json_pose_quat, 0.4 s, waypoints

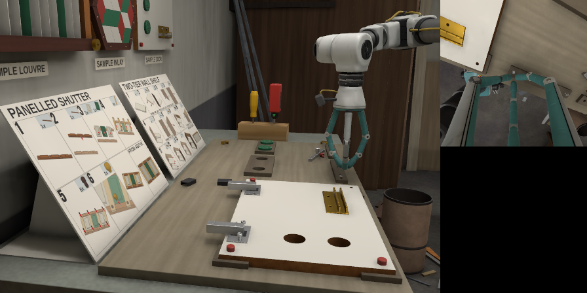R 279 -404 66, -1 0 -100, -55 -83 0, 8, tips 0 -11 199, 9 5 199, -9 5 199. Base. Camera 890 503 360, -28 -93 -23, -96 29 1
{"arm": {"position": [0.279, -0.404, 0.066], "rotation": [0.000, -0.957, 0.289, 0.003], "gripper": 0.008, "thumb": [0.000, -0.011, 0.199], "index": [0.009, 0.005, 0.199], "middle": [-0.009, 0.005, 0.199]}, "base": [0.000, 0.000, 0.000]}

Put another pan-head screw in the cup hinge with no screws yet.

{"arm": {"position": [0.278, -0.404, 0.058], "rotation": [0.001, -0.959, 0.284, 0.002], "gripper": 0.012, "thumb": [0.000, -0.013, 0.200], "index": [0.011, 0.006, 0.199], "middle": [-0.010, 0.006, 0.199]}}
